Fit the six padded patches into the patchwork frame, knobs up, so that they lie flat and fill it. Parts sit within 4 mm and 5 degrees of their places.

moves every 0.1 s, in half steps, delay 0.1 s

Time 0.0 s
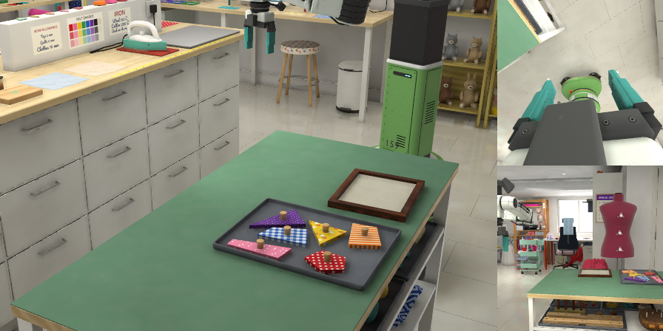C522 R512612791500600500434500575094e581568748

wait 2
B502498502
B504496504
B506494505
B507492506
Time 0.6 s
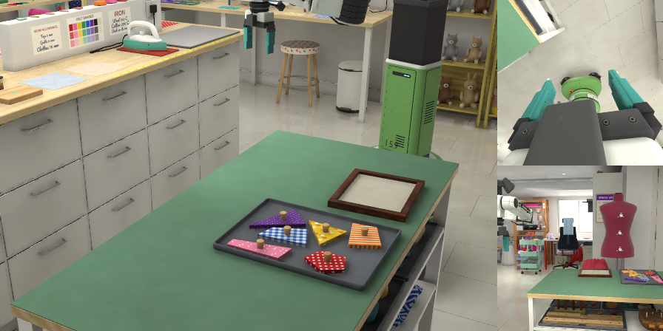C522 R511612790500600500433500574094e581568748

B509490508
B511489510
B513487512
B515485513
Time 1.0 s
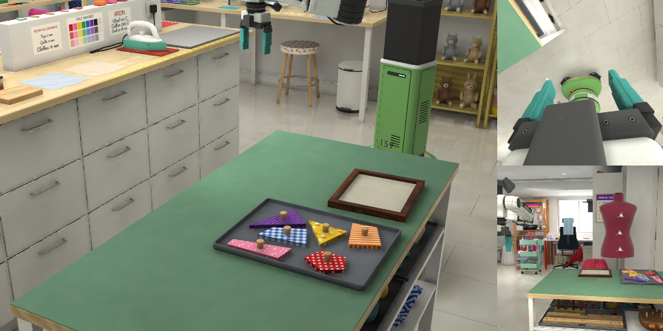C522 R508612787500600500432500573094e578568746

B517483515
B519481517
B520479518
B522478519
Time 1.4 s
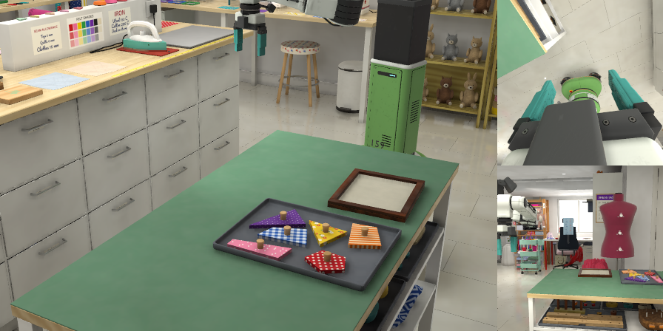C522 R503612781500600500428500570094e575568743

B524476521
B525475522
B527473523
B529472525
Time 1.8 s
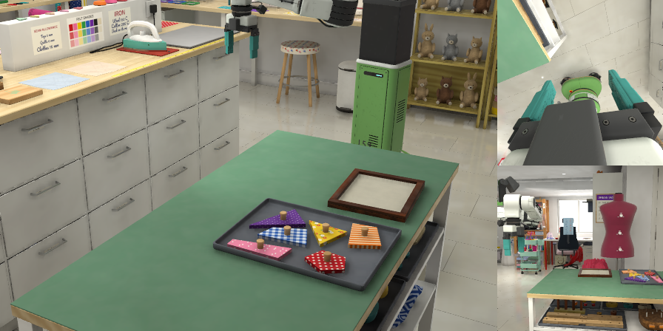C522 R496612772500600500424500565094e570568739

B530471527
B531469527
B532467528
B534466530
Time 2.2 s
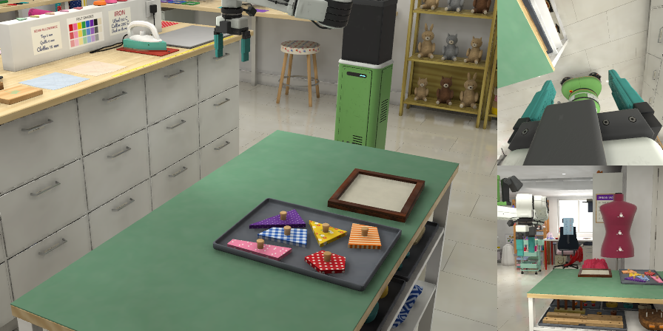C522 R488612759500600500419500559094e564568732

B535466531
B536465531
B537463532
B538462533
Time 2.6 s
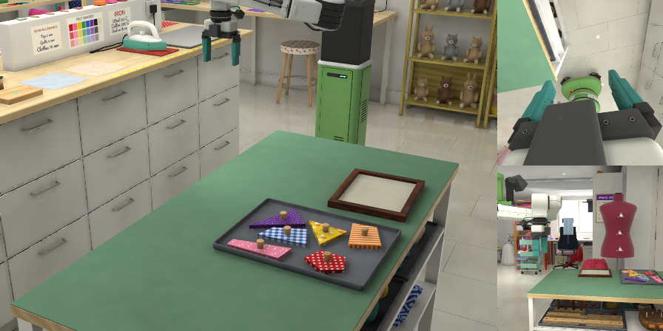C522 R479612744500600500414500551094e558568724

B539462534
B540462535
B540461535
B541459536
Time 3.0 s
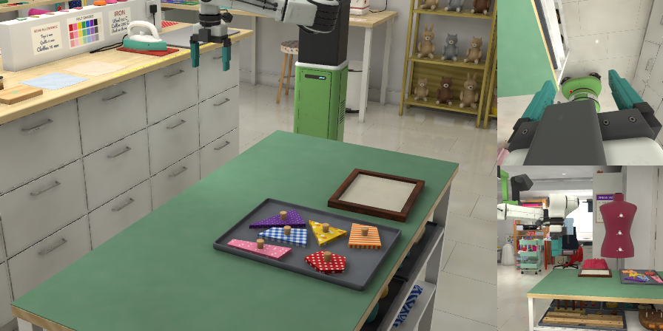C522 R472612726500600500409500542094e552568715

B542459536
B542459536
B542459537
B543458538
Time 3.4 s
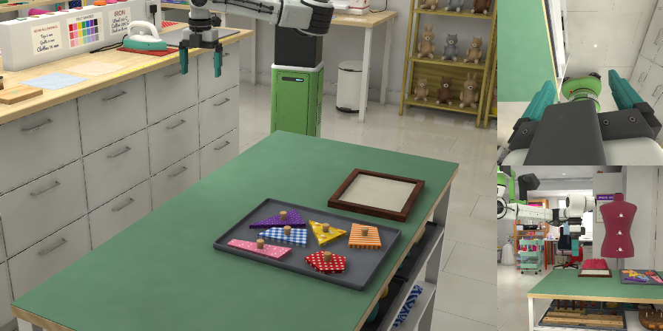C522 R466612706500600500405500531094e547568704

R500500500 B543458537
B543458537
B543458538
B543458538
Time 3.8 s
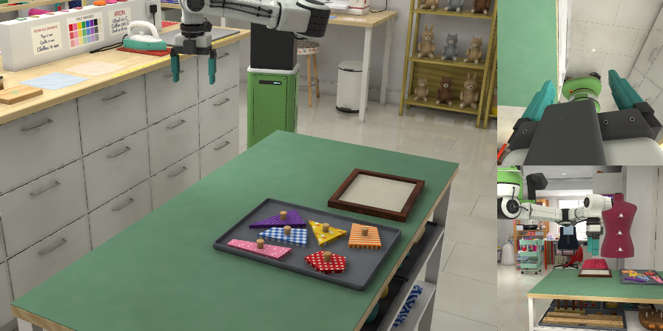C522 R462612686500600500402500520094e543568693

B543458537
B543459537
B542459536
B541459536
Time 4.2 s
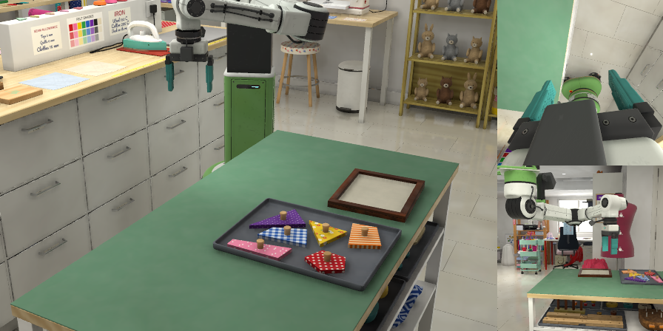C522 R461612664500600500400500509094e540568681

B541460536
B541461535
B540461534
B539461534
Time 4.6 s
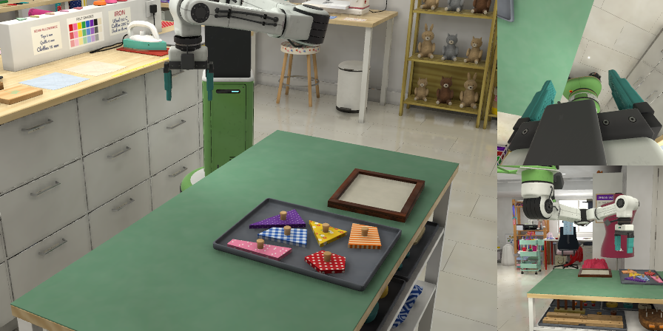C522 R462612644500600500400500498094e539568669

B538463534
B537464532
B536464531
B535465531
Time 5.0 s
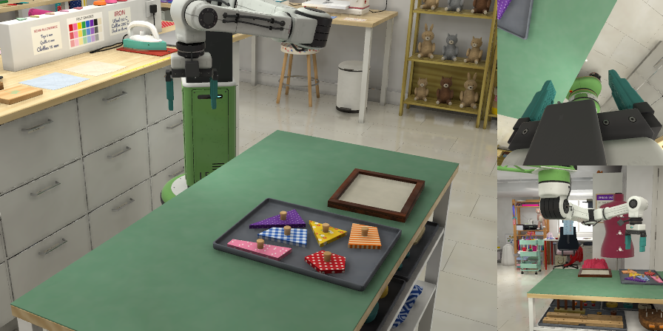C522 R465612625500600500401500488094e539568658

B534467530
B533468528
B531469527
B530470526
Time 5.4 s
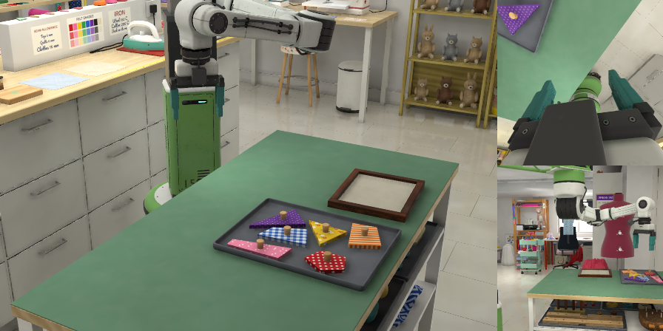C522 R469612609500600500402500479094e540568648

B528472525
B527474524
R501498502 B525475522
B524476521
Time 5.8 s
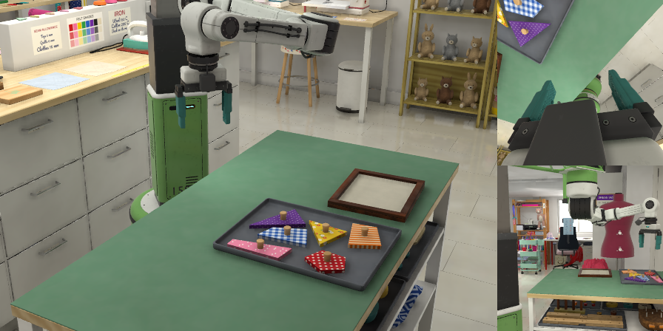C522 R474612595500600500404500471094e542568640

B522477520
B520479518
B519482516
B517483515
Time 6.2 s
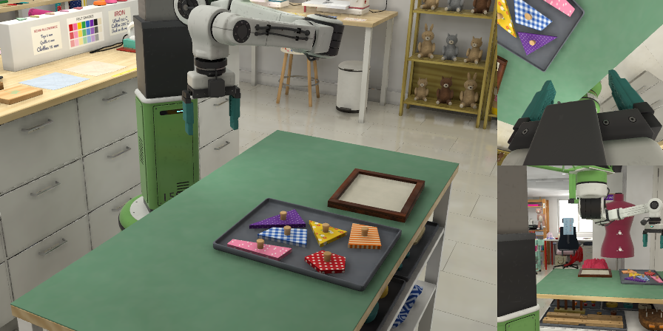C522 R478612585500600500406500465094e543568634

B515485513
B513487512
B511488510
B510490508
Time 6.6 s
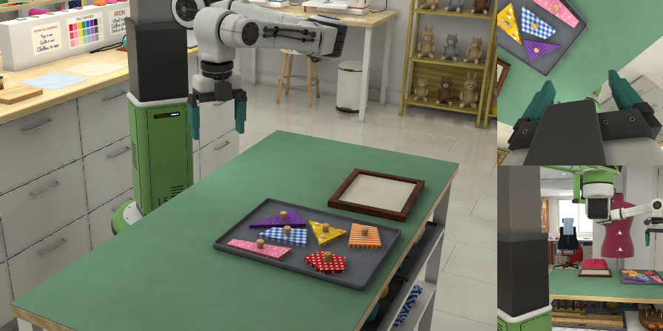C522 R482612578500600500408500461094e544568629

B508492507
B505494505
B503496503
hold
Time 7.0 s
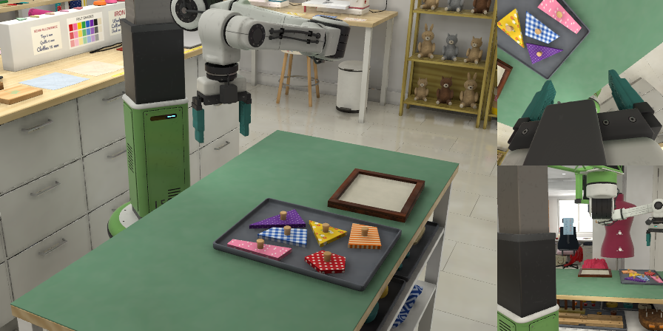C522 R484612574500600500409500459094e545568627

hold
hold
R517510500500502500460e511490515
R538522497500506500460e518482527
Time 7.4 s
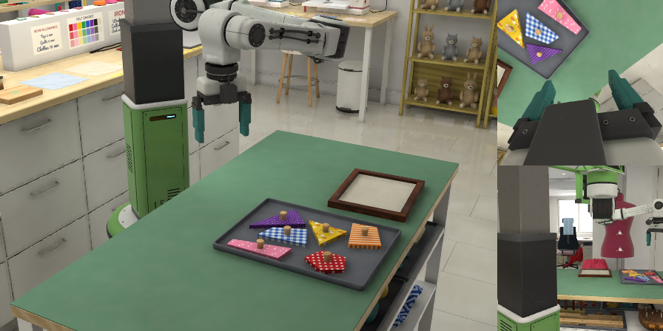C522 R484612574500600500409500459094e545568627

R563538496500516500460e524494542
R581550493500526500460e526512552
R595558494500530500460e523526556
R597560493500532500463e520526554
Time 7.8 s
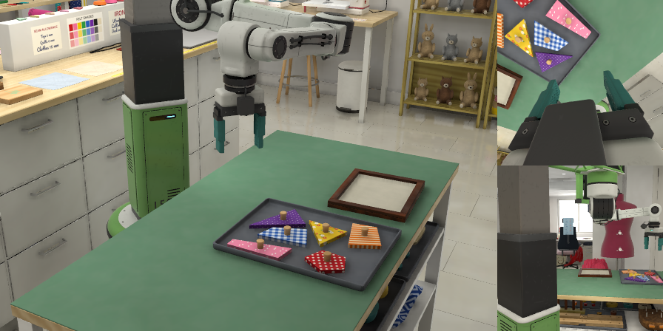C522 R496619573500600500405500470074e550567635

R595564494500534500500e515524548
R597564493499534498500e514520544
R594566492499534498500e506536536
R592568493500534500500
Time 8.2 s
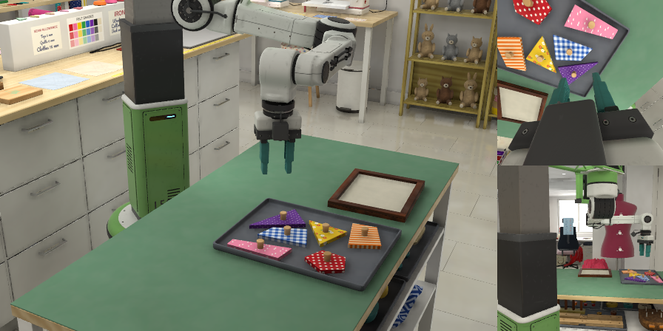C522 R516633572500600500400500493038e553573645

R588572494500534500500
R584574494499534498500
R571570495499528498500
R559562495498520501500
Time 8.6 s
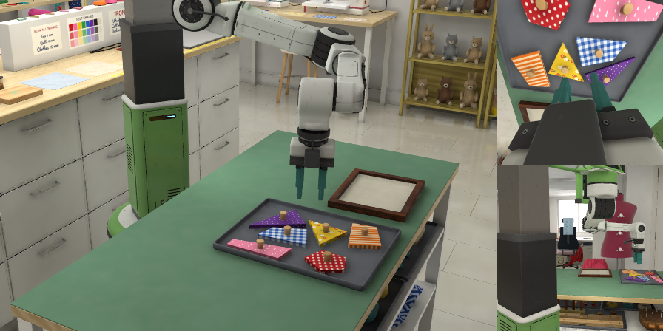C522 R535648570500600501402500518037e553580650

R540546497498512501500
R523530497
R508514499
R502504499499500498500
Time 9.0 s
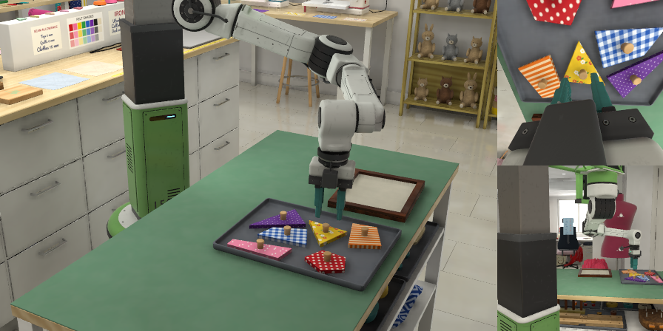C522 R544658570499600500404499527037e551585651

hold
R500498500
hold
hold
R493512505
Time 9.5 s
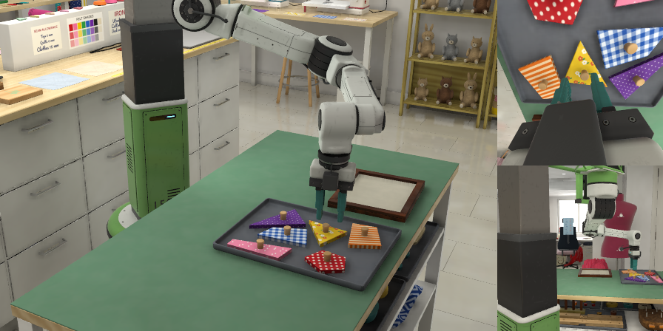C522 R544659570500600500404500527037e551585651

R486526508e499506503
R490534506e496512500
R497532503500500500464
R498526501
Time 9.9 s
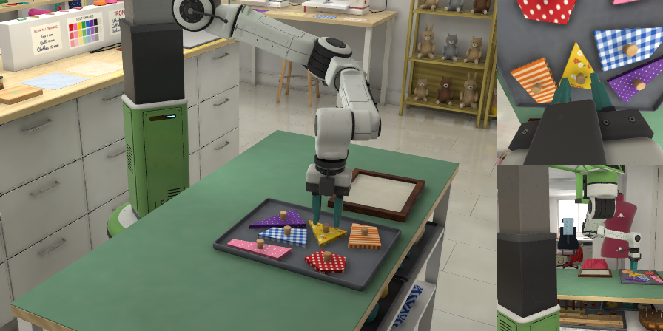C522 R543663571500600500404500528037e551587651

R498516501
hold
hold
hold
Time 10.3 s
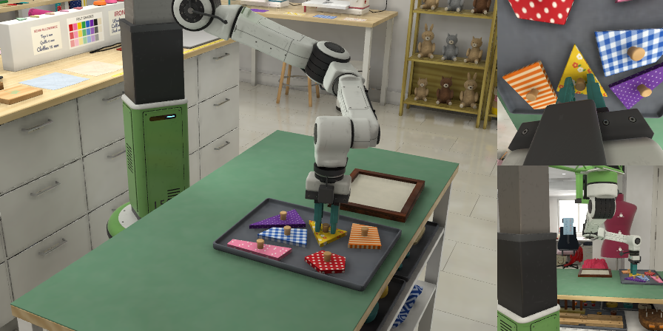C522 R542667571500600500404500527020e550589651

hold
hold
R500482500
R502462504
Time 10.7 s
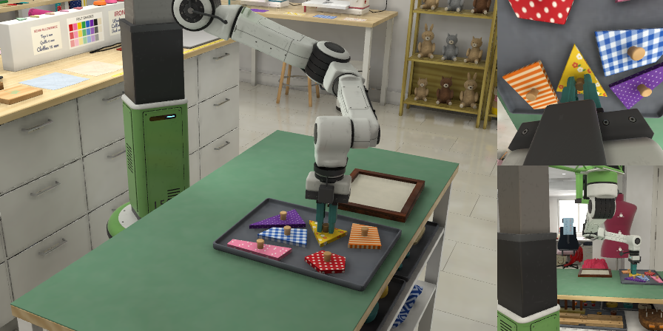C522 R542667571500600500404500527015e550589651

R509438518500506500500
R518428538500514500500
R530438563500522500500e526458565
R539460584503528501500
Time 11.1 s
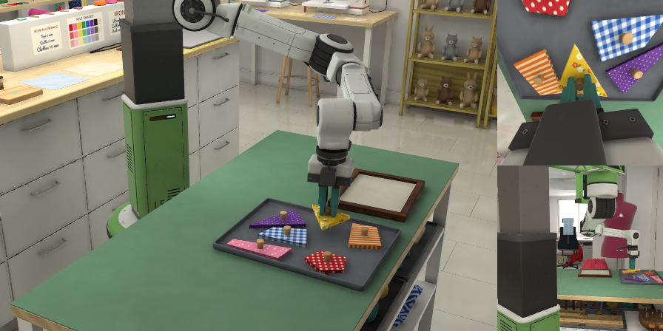C522 R544656575500600500405501532015e553584656

R545478594503530501500
R546490596501530502500
R546498596500530500500
R546502596500530500500e498484591
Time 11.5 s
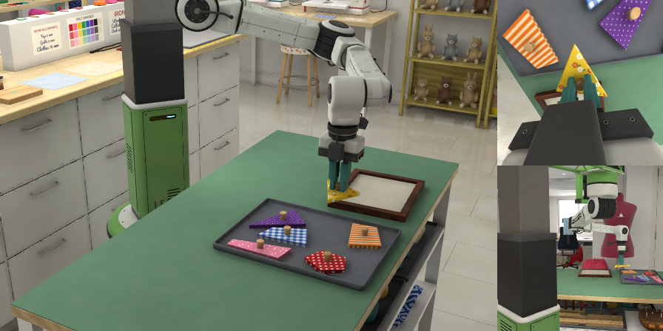C522 R553650593500600500414500551015e557579675

R546506596500530500500
R545510594500530500500
R539518579500524500500
R530524563502518499500
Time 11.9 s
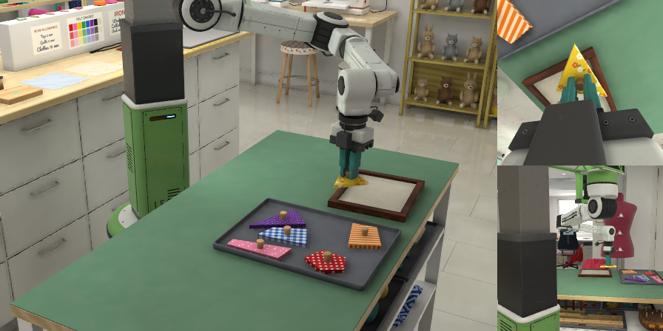C522 R562652613500600500427500569015e555577694

R518526540
R510522520
R503514507
R501504502500500500500
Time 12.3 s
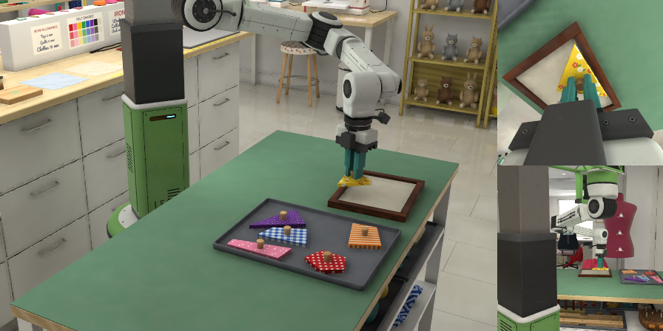C522 R567657623500600500433500574015e553578702

hold
hold
hold
R502510495500502500500
R503522490
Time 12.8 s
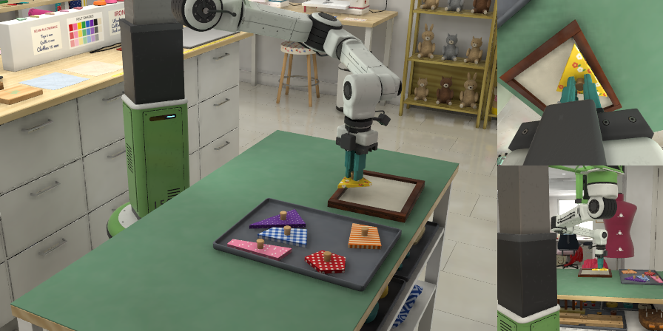C522 R567657623500600500433500574015e553579702

R501526491
R501524497
R501522502e498508496
R500518500e499504498
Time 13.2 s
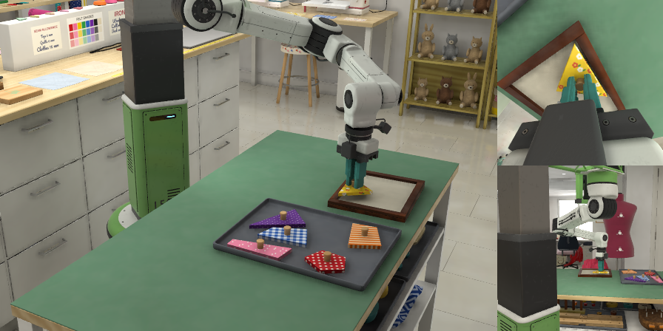C522 R568663622500600500434500575015e552582700

R498512501
R496508502
R494504502
R496504502500500500511
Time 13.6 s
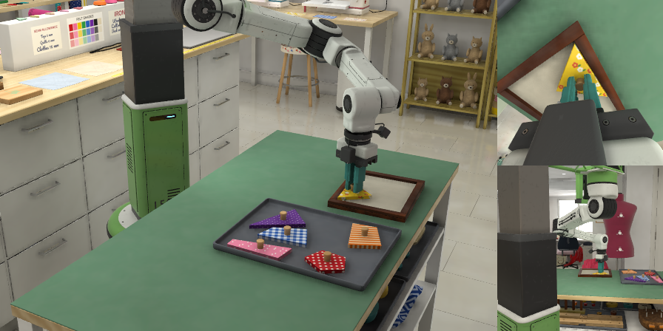C522 R567665622500600500434500575015e552583699

hold
hold
hold
hold
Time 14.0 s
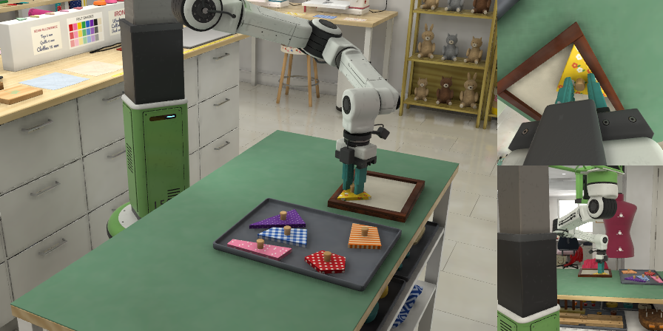C522 R567666622500600500434500575026e552583699

hold
R500482500500500500510
R497462497
R483444479
R466438460
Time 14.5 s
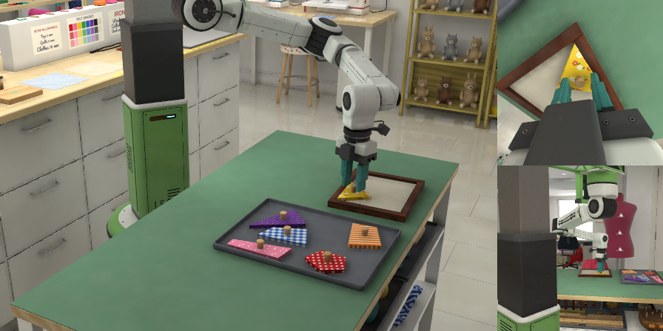C522 R567662622500600500434500575036e552581700

R447450439e517476452
R436468429e517486435
R431484420e512502424
R428494419e508508419
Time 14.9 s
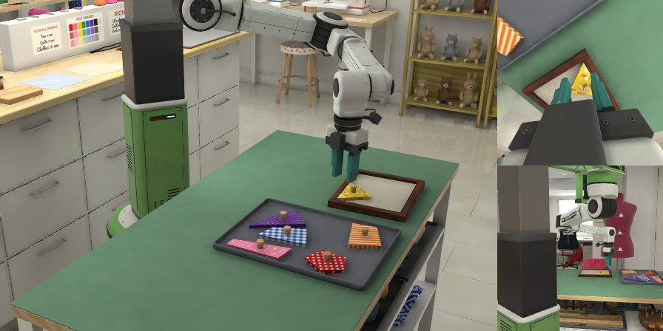C522 R557652610500600500434500575036e556577691

R427500417e504510414
R427500417e500508409
R428500419
R428502419
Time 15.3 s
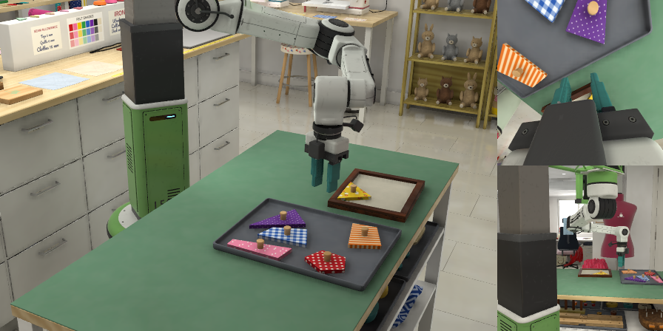C522 R542651593500600501434500575036e557579673

R431506420
R431510422
R440516434e477512423
R452524446e477512438
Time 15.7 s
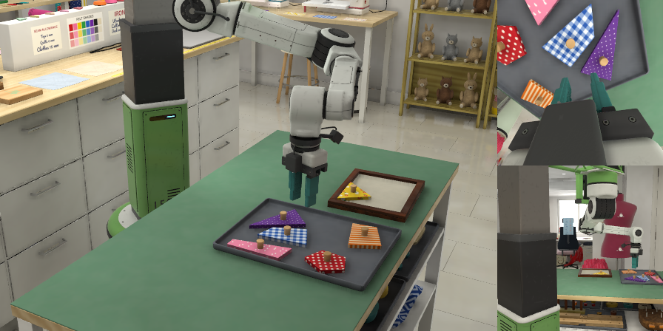C522 R528653576500600501434500575036e553582653

R471526466e482514462
R484524483e491510482
R496514495e496508495
hold
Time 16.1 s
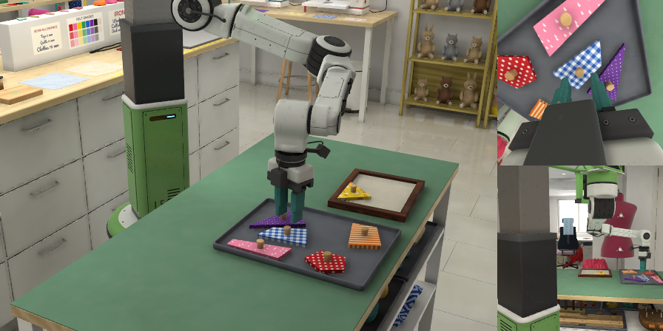C522 R520658568500600501434500575036e549584644

hold
hold
R498514501
R498528501
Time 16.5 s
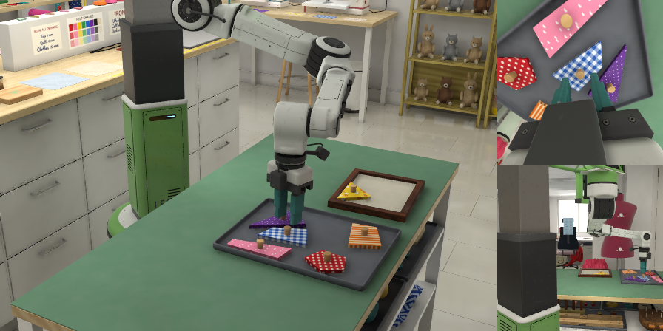C522 R520659568500600500434500575036e549585644

R498536501
R500532500500500500464
R500524500
R500514500
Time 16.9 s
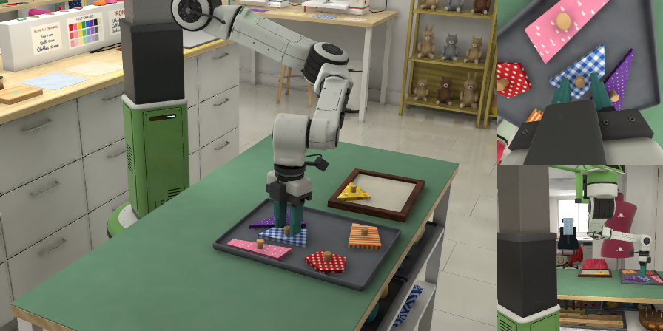C522 R520666568500600501434500575036e548589644

hold
hold
hold
hold
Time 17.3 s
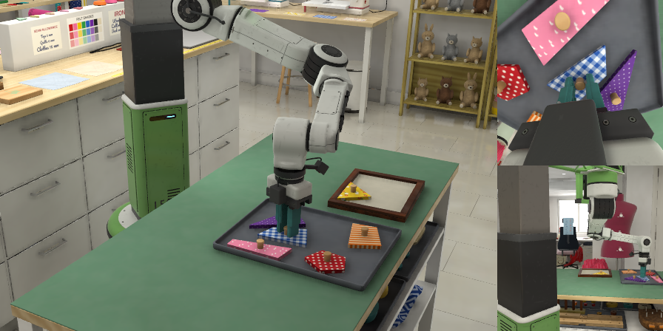C522 R520667568500600501434500575018e547590643

R498500501
hold
hold
hold
hold
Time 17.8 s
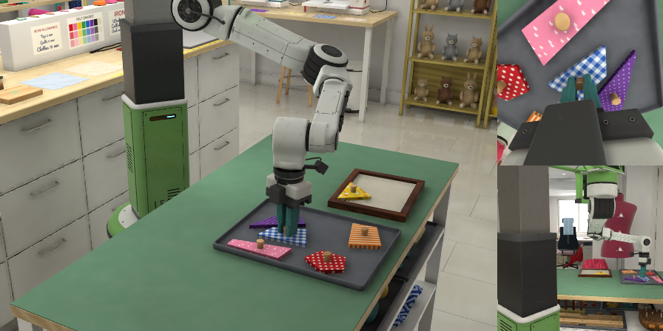C522 R520667568500600500434500575015e547590644

R500480500
R503460503
R514438518500494500500e522462521
R528428536500486500500
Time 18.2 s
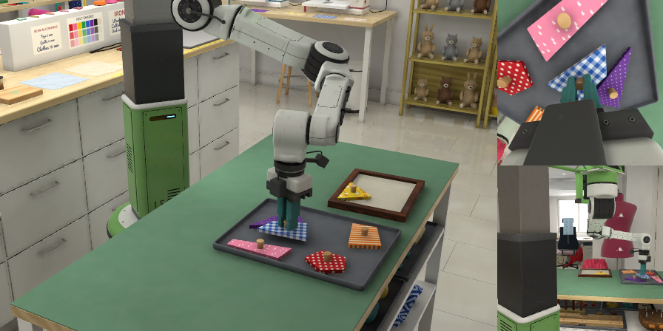C522 R521662569500600500434500575015e548588644

R543438554500474500500
R552460565500466500500
R558480573501462502500
R561490576501462502500e515494589
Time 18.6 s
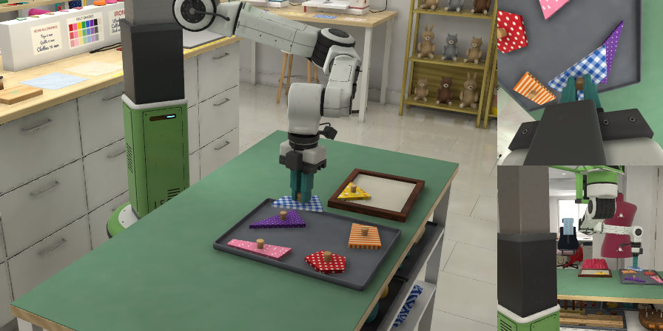C522 R530651580500600500420501560015e554582656

R561498576500462500500e510494587
R559500575502462499500
R560500577502462499500
R561498576500462500500
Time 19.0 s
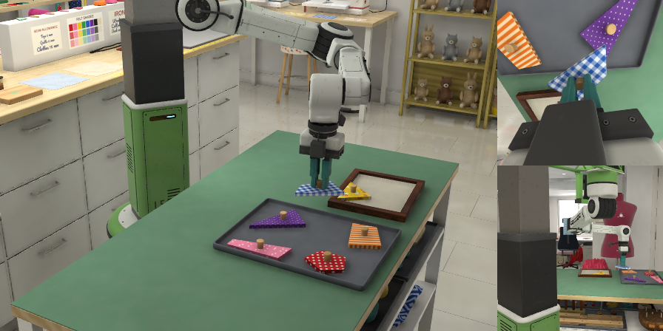C522 R543650596500600500407500536015e556581675

R561500576500462500500
R561500575500462500500e491494577
R561500575500462500500
R561498576500462500500
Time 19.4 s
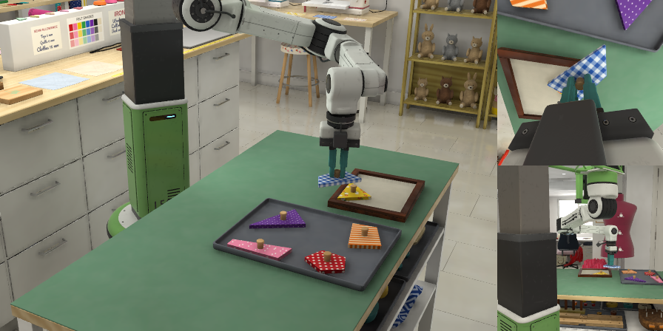C522 R555650612500600500400500509015e554581692

R561498576502462499500
R561502576502462499500
R561506575500462500500e480496556
R559510575500464500500
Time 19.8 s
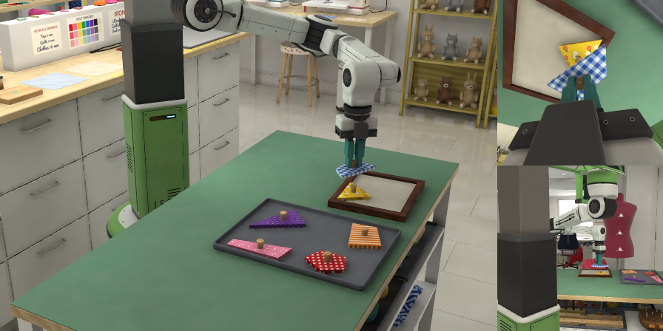C522 R568650628500600500402500481015e550581707

R553516567502472499500
R544522555502480499500
R529526538500490500500
R515524520
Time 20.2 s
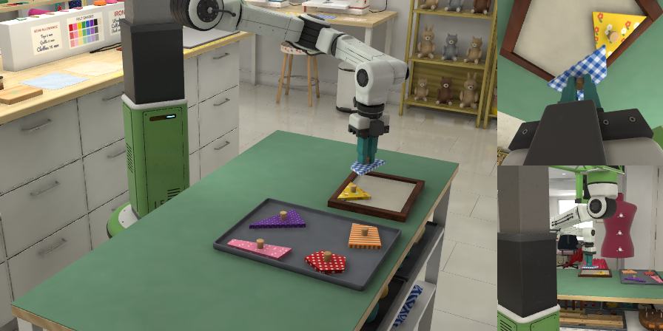C522 R579654641500600501407500463015e546582715

R505514507
hold
R500500500
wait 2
R498510496
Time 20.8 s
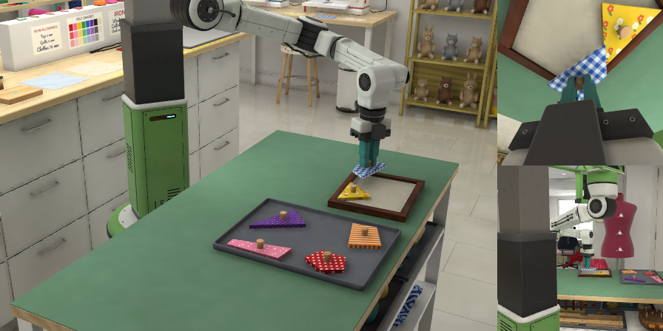C522 R580657643500600500407500463015e545584716

R498522494
R498528496
R499526498
R500522500
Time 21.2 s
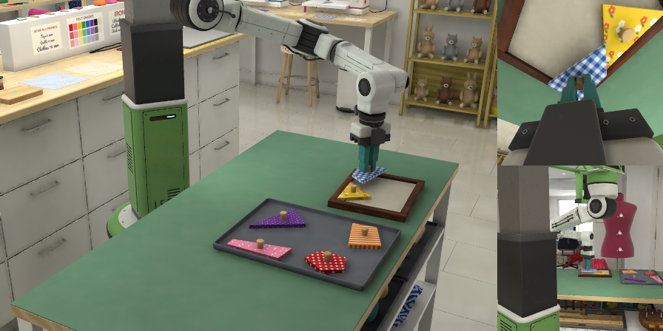C522 R580661642500600500407500463015e545586715

R499518503
R497512503
R495506504499498498500
R495504504e500496504
